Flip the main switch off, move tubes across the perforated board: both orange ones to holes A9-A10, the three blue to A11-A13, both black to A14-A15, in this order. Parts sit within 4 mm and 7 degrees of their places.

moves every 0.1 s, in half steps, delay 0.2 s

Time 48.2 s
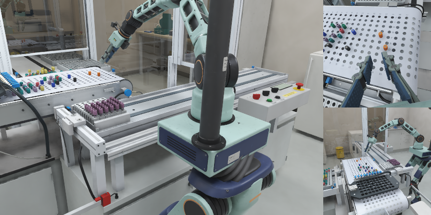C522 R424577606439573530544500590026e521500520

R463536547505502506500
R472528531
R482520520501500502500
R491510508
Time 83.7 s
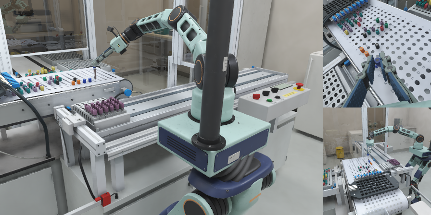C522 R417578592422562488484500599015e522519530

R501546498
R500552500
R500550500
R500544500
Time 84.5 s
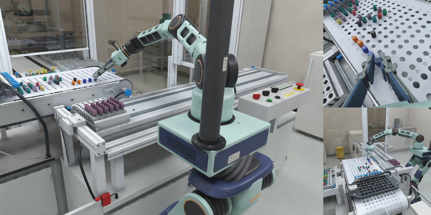C522 R417595592422561488484500599015e522528533

hold
R500500500500500500511
hold
hold
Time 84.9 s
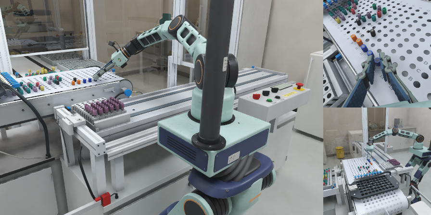C522 R417595592422561488484500599018e522528533

R500500500
R500492500
R500478500
R494462498500502500500
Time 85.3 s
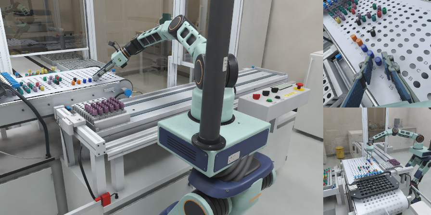C522 R417595592422561488484500599026e522528533

R483448493500508500500
R461454482500516500500
R442476472501526498500
R427496466499532496500
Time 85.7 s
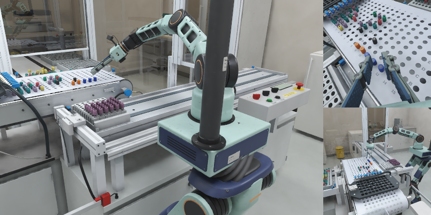C522 R413585591421561493491500600026e522519530

R423500464499534498500
R424502467501536498500
R426502467501536496500
R423500464499536496500
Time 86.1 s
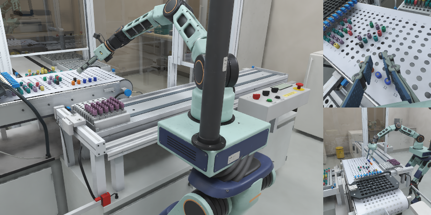C522 R399585584422562509512501599026e517511525

R423502464499536498500
R428502468501534498500
R438500471501530498500
R452496479501522498500
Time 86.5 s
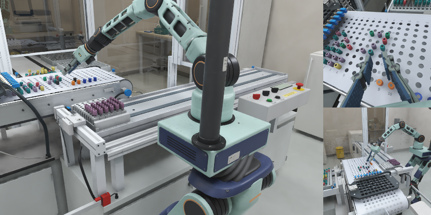C522 R381586576430565530540501592026e494502508

R467498486501516498500
R481500492501510498500
hold
hold
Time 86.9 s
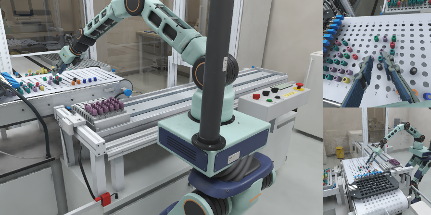C522 R373586573435566538551500586026e483503498

R500500500
hold
R498506499
R500516500
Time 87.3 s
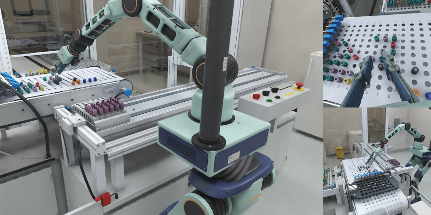C522 R373586572435566539551500586026e481503496

R502528501
R502538501
R503536503
R502528501
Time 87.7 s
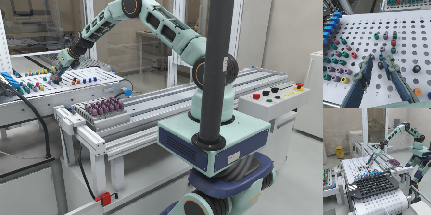C522 R373591573435566539551500586026e481505498

R500514500
hold
R500502500
R502500501500500500485
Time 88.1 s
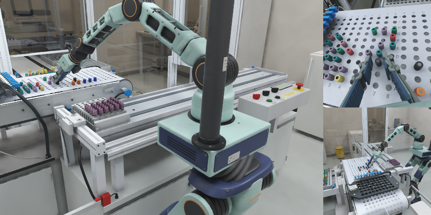C522 R373595573435566539551500586026e481507499

hold
R500500500
hold
hold
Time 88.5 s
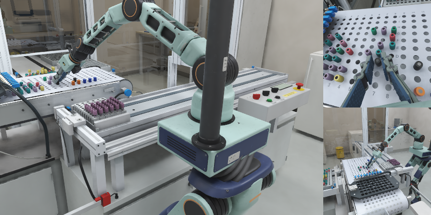C522 R373595573435566539551500586015e481507499

hold
R500498500500500500496
R500486500
R500468500
R500446500
R500428500
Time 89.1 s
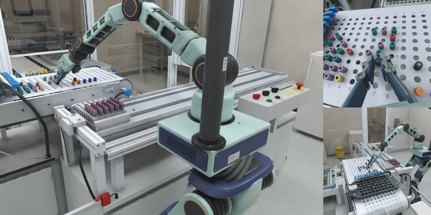C522 R373593573435566539551500586014e481505498

R502420499
R507422504500498500500e510468480
R527436514500490500500
R551454526500482500500
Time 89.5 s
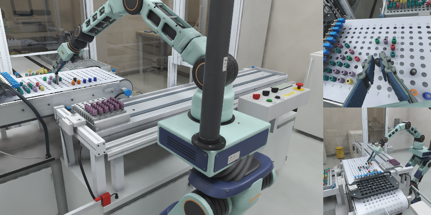C522 R373580573435566539551500586014e483500495

R575476537500474500500
R585492542498468499500
R591500546498466499500
R591500546500466500500
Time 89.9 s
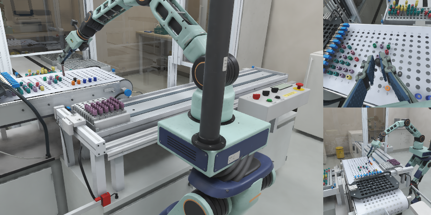C522 R386569579431566529538499592014e499494505

R591502546500466500500
R589502544498466499500
R589504544498468499500
R582508541500470500500
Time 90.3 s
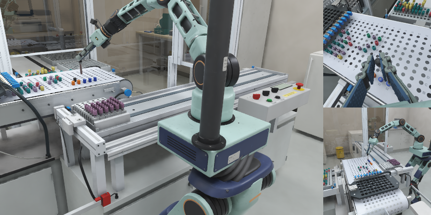C522 R405569588426566511514499599014e515500518

R562522531500478500500
R540534520498484499500
R519534508
R507528504500498500500
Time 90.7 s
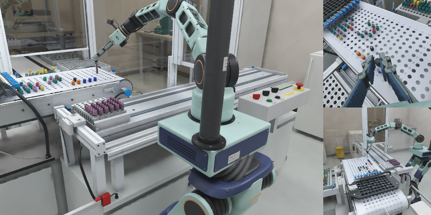C522 R420572596425566496495500600014e520511526

R502514501
hold
hold
R499502502501500502500
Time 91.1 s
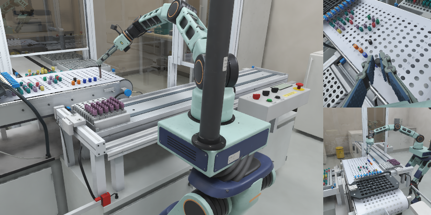C522 R422576597425566494493500600014e521513527

R499504504
R499508502501500502500
R500512500
R500522500
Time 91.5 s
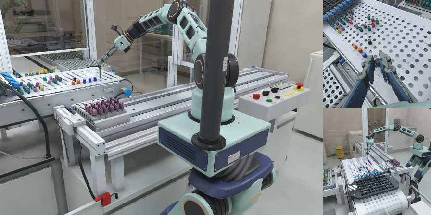C522 R422577597424565495493499600014e521513528

R500532500
R500546500
R500552500
R502552501
